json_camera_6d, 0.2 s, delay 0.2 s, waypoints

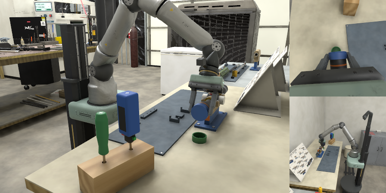R 193 47 798, -24 96 -16, -86 -14 49, 58. Base. Camera 378, -2 -96 -30
{"arm": {"position": [0.193, 0.047, 0.798], "rotation": [-0.450, -0.255, -0.856, -0.859, -0.137, 0.493], "gripper": 0.058}, "base": [0.000, 0.000, 0.000]}

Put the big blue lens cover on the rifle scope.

{"arm": {"position": [0.193, 0.047, 0.799], "rotation": [-0.449, -0.248, -0.858, -0.860, -0.142, 0.491], "gripper": 0.048}, "base": [0.000, 0.000, 0.000]}
